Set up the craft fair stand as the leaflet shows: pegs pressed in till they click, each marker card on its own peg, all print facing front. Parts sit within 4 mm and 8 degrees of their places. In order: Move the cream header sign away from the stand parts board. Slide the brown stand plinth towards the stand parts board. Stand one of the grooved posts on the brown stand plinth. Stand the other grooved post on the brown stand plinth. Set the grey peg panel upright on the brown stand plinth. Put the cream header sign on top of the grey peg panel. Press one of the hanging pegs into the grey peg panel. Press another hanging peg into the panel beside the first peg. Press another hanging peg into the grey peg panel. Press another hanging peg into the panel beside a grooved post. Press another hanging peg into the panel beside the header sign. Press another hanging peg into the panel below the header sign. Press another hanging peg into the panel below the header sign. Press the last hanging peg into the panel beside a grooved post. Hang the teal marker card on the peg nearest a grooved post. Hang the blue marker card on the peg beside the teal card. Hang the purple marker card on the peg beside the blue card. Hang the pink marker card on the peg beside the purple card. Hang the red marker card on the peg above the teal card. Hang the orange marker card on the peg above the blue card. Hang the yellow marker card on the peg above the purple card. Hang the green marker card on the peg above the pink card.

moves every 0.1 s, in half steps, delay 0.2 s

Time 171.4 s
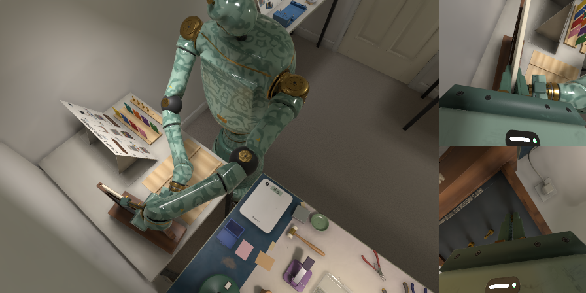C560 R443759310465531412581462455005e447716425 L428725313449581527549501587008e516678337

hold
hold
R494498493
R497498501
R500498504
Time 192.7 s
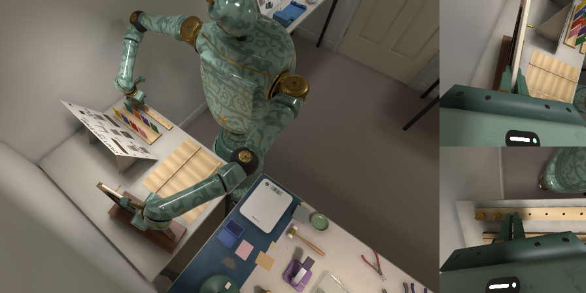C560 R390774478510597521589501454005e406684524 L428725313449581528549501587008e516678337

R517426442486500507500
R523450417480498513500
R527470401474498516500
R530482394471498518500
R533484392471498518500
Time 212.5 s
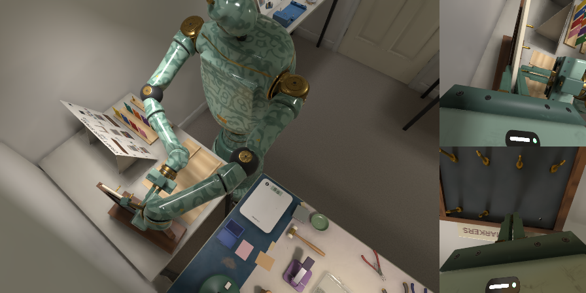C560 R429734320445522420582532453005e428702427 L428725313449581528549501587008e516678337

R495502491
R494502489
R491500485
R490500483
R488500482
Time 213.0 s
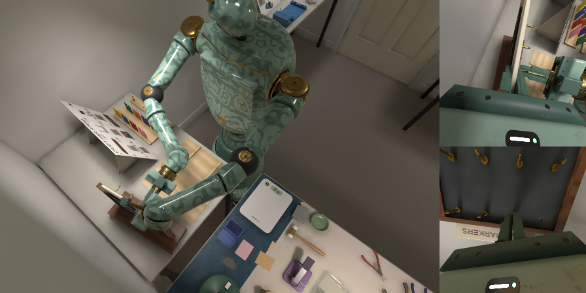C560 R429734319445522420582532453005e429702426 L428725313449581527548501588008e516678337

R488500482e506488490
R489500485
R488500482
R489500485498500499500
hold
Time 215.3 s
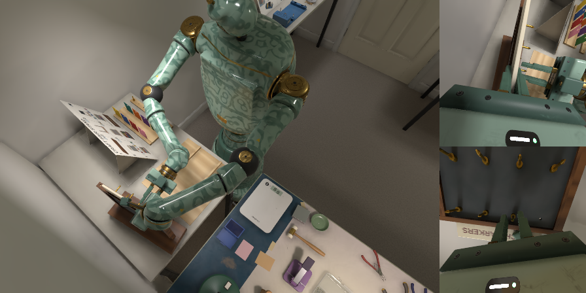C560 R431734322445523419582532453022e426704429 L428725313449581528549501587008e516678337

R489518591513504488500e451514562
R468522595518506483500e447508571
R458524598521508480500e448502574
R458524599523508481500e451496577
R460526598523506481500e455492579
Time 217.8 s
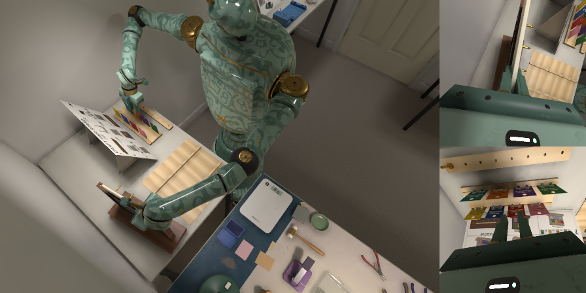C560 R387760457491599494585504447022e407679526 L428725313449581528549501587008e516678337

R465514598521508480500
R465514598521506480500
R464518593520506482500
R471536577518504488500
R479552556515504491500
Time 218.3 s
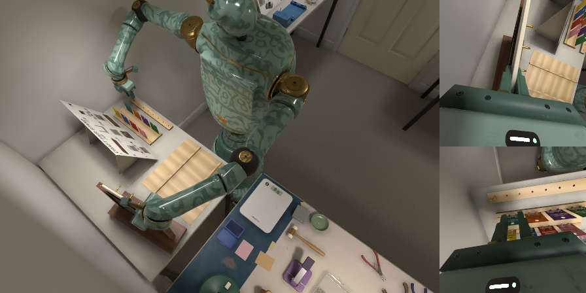C560 R378764481508599512582500443022e409677530 L428725313449581528549501587008e517678337

R489550528
R495536507
R498522499
R498514499
R499508497
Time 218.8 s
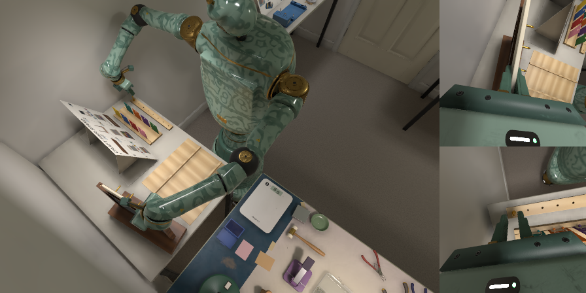C560 R375775492514597519581500441022e407681526 L428725313449581528549501587008e516678337

R499504497
R499502497
hold
hold
hold
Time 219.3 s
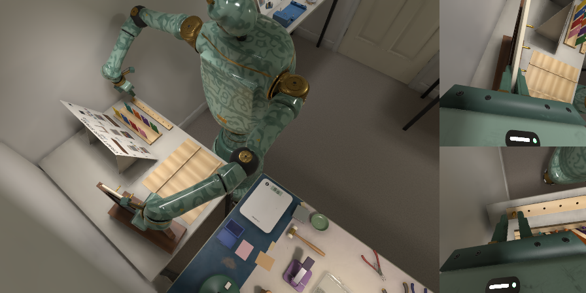C560 R374776492513597519581500441022e407682526 L428725313449581528549501587008e516678337

hold
hold
R501498498
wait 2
R499500497
hold
R497510497
R497528497
R498540499
R498542499e489514478
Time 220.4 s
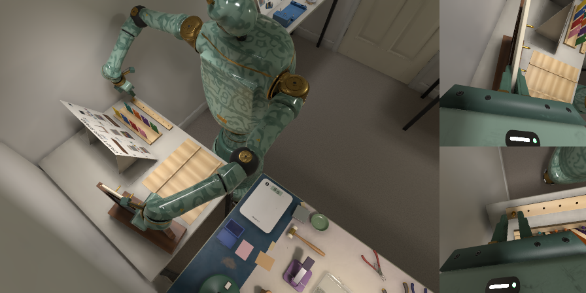C560 R374778491514597519581500441022e407683525 L428725313449581528549501587008e516678337

R499532497
R497514497
R500504500
hold
hold
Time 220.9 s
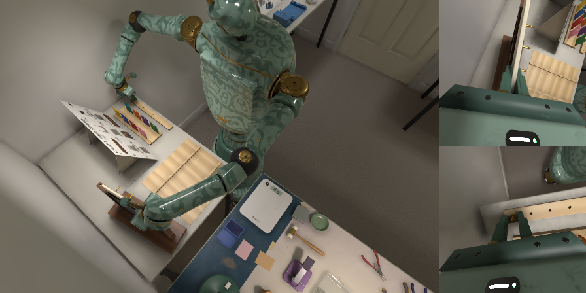C560 R374786491514597519581500441022e405685521 L428725313449581528549501587008e516678337

R498500499500498500478
hold
hold
hold
hold
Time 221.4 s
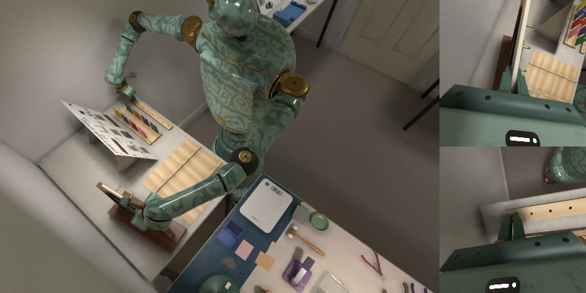C560 R374786491513597519581500442005e405685521 L428725313449581528549501587008e516678337

hold
R499488497
R501470498
R501448498
R501424498501500498500
R504414484498500499500
R515418463493500501500
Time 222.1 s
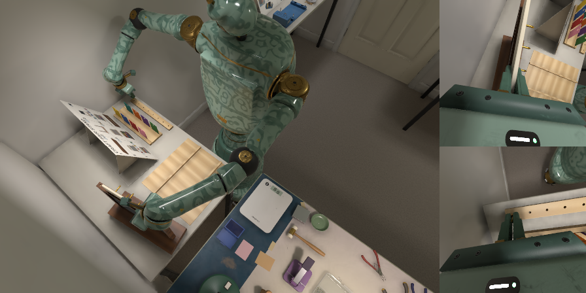C560 R374777491513597519581501442005e407680526 L428725313449581528549501587008e516678337

R525434437487500506500
R534458415484500508500
R539478404481500510500
R540488400478500511500
R541488398476500512500
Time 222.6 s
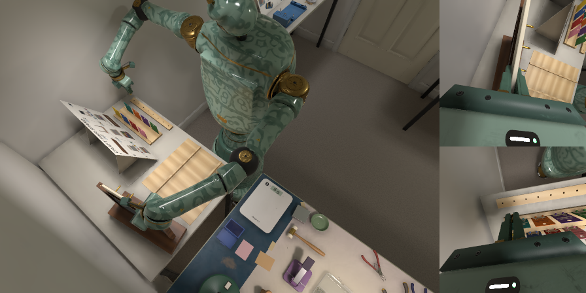C560 R382759475506600507581499442005e410676530 L428725313449581528549501587008e516678337

R540488400476500512500
R542488401476500512500
R540488400478500513500
R540488400478500513500
R540488400478500513500e477512461
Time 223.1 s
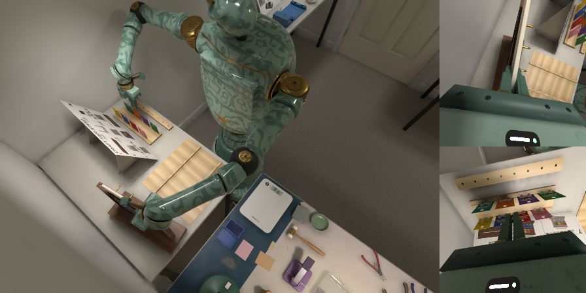C560 R392756451496599488581496442005e406679524 L428725313449581528549501587008e516678337

R540488402478500513500
R540486402478500513500
R540486400478500513500
R540486400477500514500
R540484402477498514500
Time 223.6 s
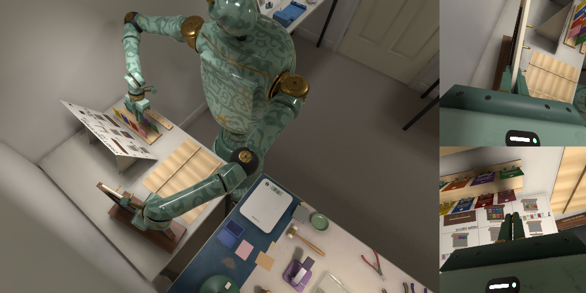C560 R404753424485593468582494443005e400685510 L428725313449581528549501587008e516678337

R540484402478498513500
R540484402478500513500
R540484402477500514500
R540482402475500514500e505534413
R538480401475500514500
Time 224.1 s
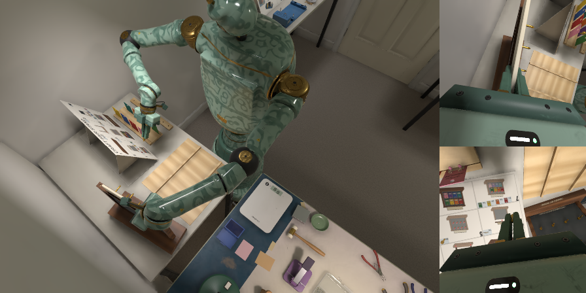C560 R417747396473580447583491445005e398695489 L428725313449581528549501587008e516678337

R538480401477500514500
R540480402478500513500
R540480402478500513500e530530415
R539480404477500514500e536526417
R539480404477500514500e541524420
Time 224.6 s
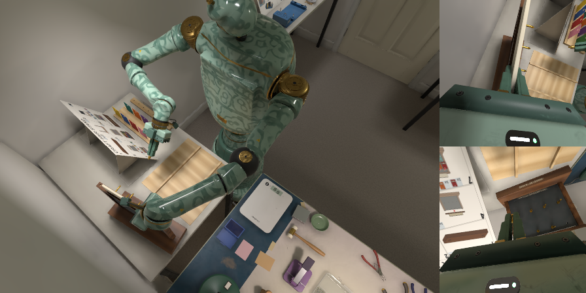C560 R428741369465564431584489447005e403703465 L428725313449581528549501587008e517678337

R539480404477500514500e545522421
R540480402477500514500e549518423
R541480404477500514500e552514426
R541480404477500514500e557508428
R539478404477498514500e561502430
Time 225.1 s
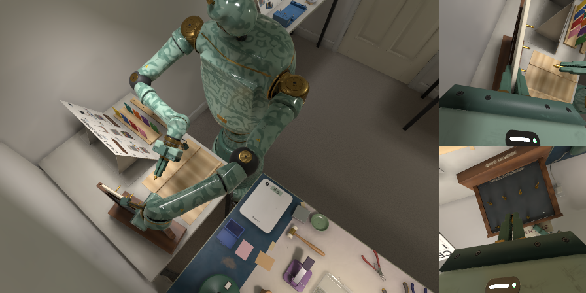C560 R439736346459545421585488449005e416708444 L428725313449581528549501587008e516678337

R529484428483498510500e547498448
R513494467
R499500491
hold
hold
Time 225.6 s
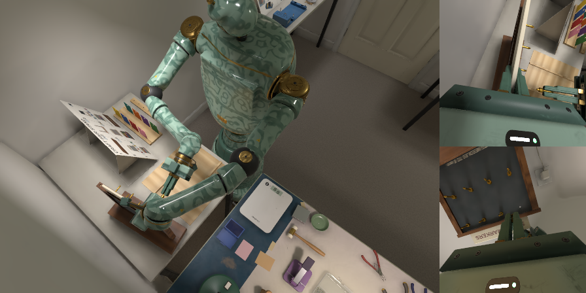C560 R447731329456529415586487451005e425708433 L428725313449581528549501587008e516678337

hold
hold
R494504498
hold
hold
R498502499
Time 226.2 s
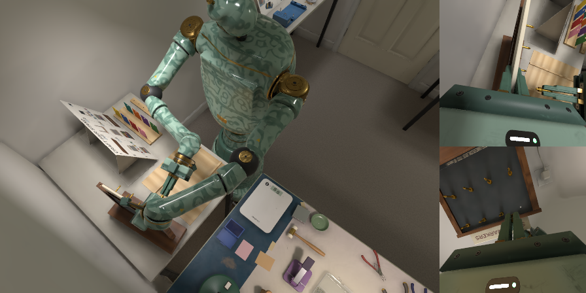C560 R446732329456529415586487451005e425708433 L428725313449581528549501587008e516678337

hold
R499500493
R501496461494500504500
R502490432489500506500
R498492436
R490498459497500501500e519482475
R489500478
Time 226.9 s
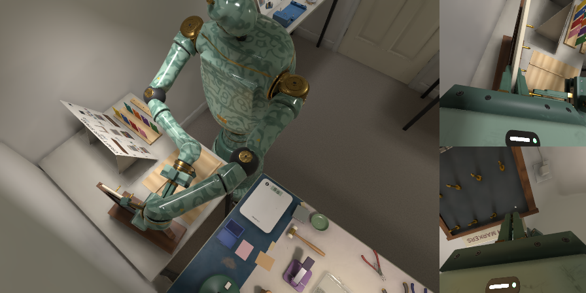C560 R447731319455524414586488451005e431707427 L428725313449581528549501587008e516678337

R493500486
R495500491
hold
R497502497
hold
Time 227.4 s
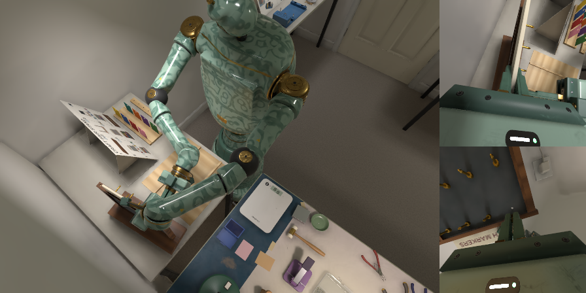C560 R445730316455524414586487451005e433704425 L428725313449581528549501587008e516678337

hold
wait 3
R500500500
hold
hold
hold
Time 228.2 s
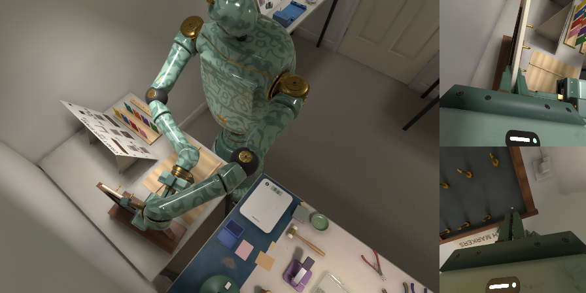C560 R445730316455524414586487451005e433704425 L428725313449581528549501587008e516678337

R497508492
R494516487
R494516487
R496512490
R496508490
R496506490500500500500
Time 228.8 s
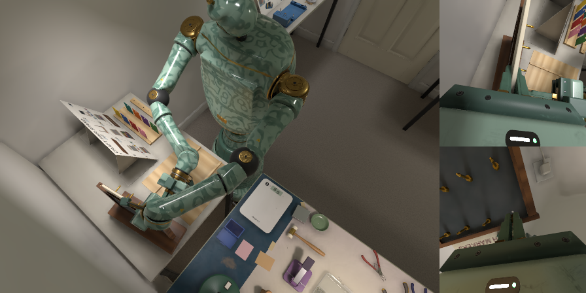C560 R444733313455524414586488451005e435705423 L428725313449581528549501587008e516678337

R493502491
R495500491
R497502492
R496502494
R495502491
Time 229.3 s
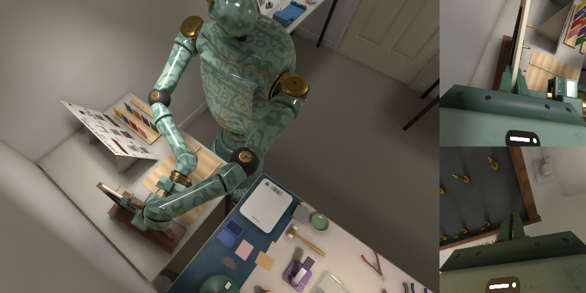C560 R443733312455523414586488451005e436704422 L428725313449581528549501587008e516678337

R492502488
R491502485
R488500482
R485500479
R483498478
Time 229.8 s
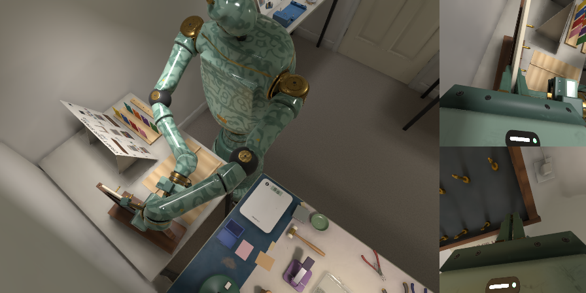C560 R443734311455524414586487451005e437704422 L428725312448581527549502587008e516678337

R483498478
R483498478
hold
hold
R491498490
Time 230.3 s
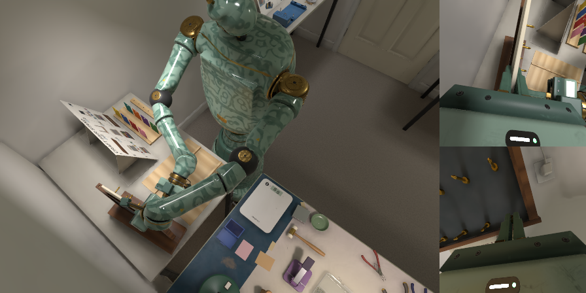C560 R443734310455524414586487451005e438704421 L428725312448581526548503587008e516678337

R496498500e496496500
R499498504e493496501
R500498506
R500498504
hold
hold
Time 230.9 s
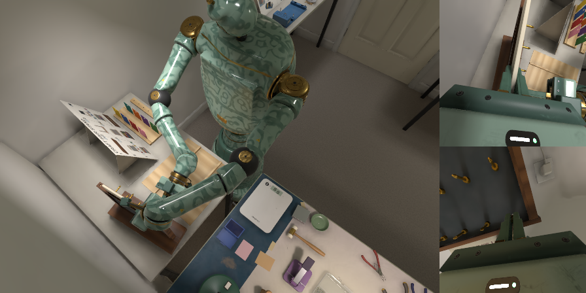C560 R443733311455524414586488451005e436704422 L428725313449581528549501587008e516678337

hold
R500502500
hold
hold
R498502499
hold
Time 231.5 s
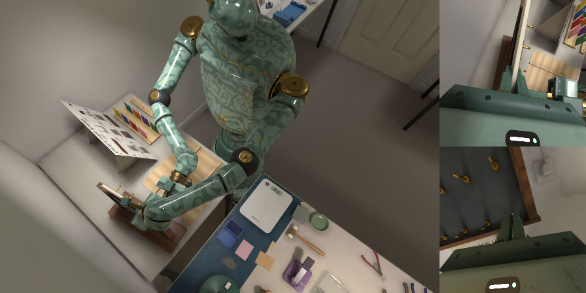C560 R444734312455523414586488451005e436704422 L428725313449581528549501587008e517678337

hold
R500502500
R501502503
hold
hold
R499500497
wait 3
R500502500
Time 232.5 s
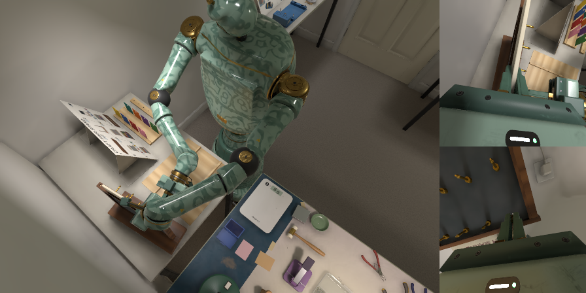C560 R444733312455523414586488451005e436705423 L428725313449581528549501587008e517678337

hold
R499502502
hold
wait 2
R501494503
R503488510
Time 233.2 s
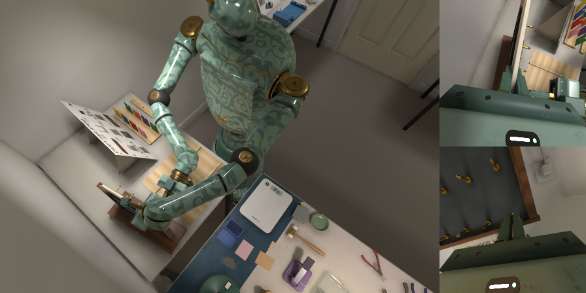C560 R444734313455523414586488451005e435705423 L428725313449581528549501587008e517678337

R503486510
R501488507
R501492503
R500496500
R498498499
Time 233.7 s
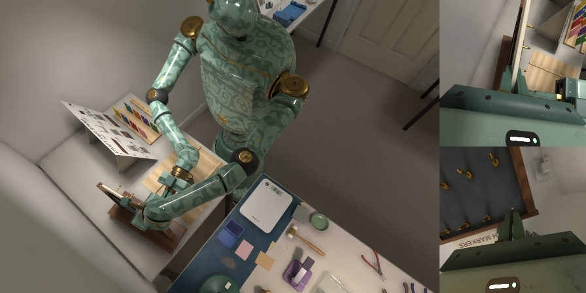C560 R445730315455523414586488451005e433705425 L428725313449581528549501587008e517678337

hold
hold
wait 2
R498514495
R497524490
R496522488
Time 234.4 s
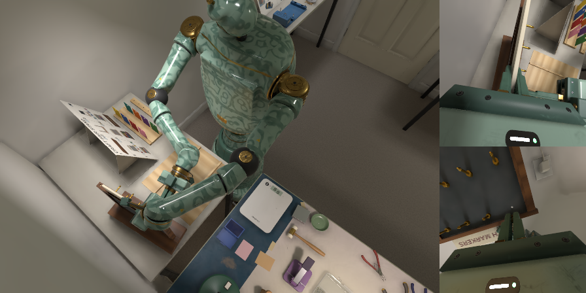C560 R445731315455523414586488451005e433705424 L428725313449581528549501587008e517678337

R494514489e510496491
R493508491e506494491
R496504490e505494493
R495502491
R495500491
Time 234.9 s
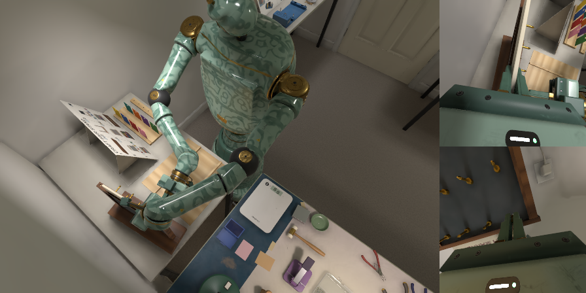C560 R444734313455523414586488451005e436705423 L428725313449581528549501587008e516678337

R494502493
R496504494500502500500
R495502491
R493500491
R494500489
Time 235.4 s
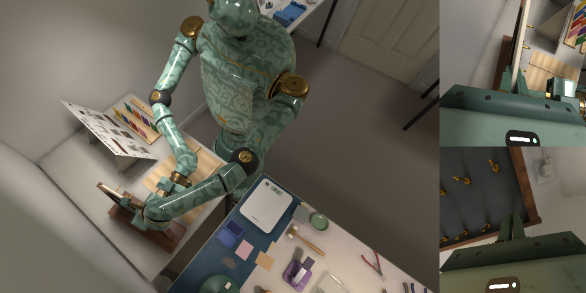C560 R443734311454523414586488450005e437704422 L428725313449581528549501587008e516678337

R491500485
R490500483
R488500482
R489500485
R490500487
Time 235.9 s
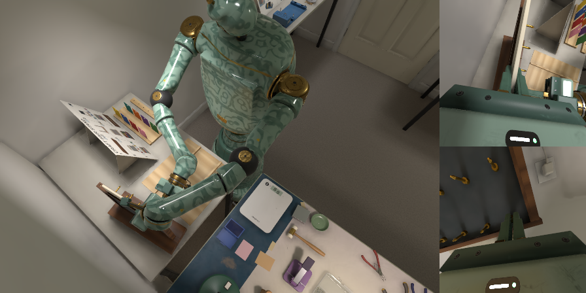C560 R442734309454524414586488450005e439704421 L428725312449581527549502587008e516678337

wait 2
R493500495
R499500502
R502500505
R503500508
hold
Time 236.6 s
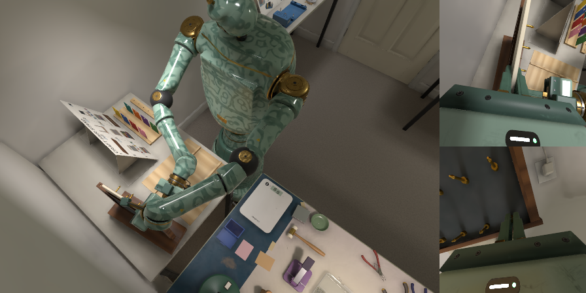C560 R442734310454524414586488450005e438704421 L428725313449581528549501587008e516678337

R503500503
hold
hold
R503502503500500500517 L501522498499500497522
hold
hold
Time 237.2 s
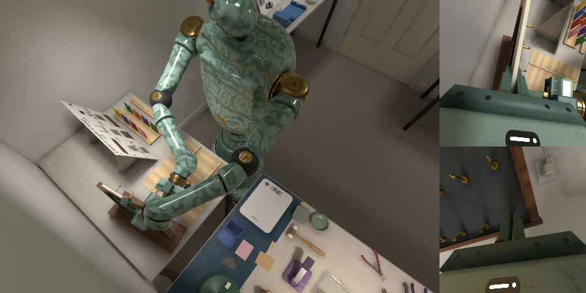C560 R443734310454523414586488450006e438704422 L428725313449581528549501587008e517678337

hold
hold
hold
R507500509 L502484501
R514502523e485504511 L500460500
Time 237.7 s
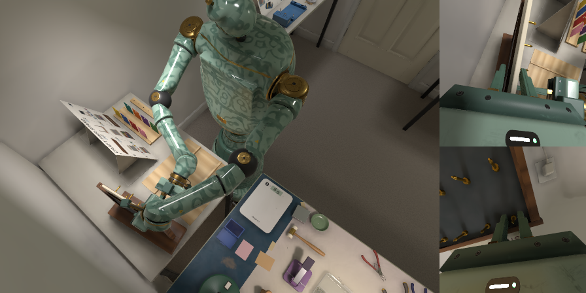C560 R443734311454523414586488450022e437705422 L428728313450582528549500587030e516679337

R520500536 L505438504
R524498542 L510428513
R523500539 L518438520
R520500532 L524462525e547476474
R511502520500500500500 L523484522
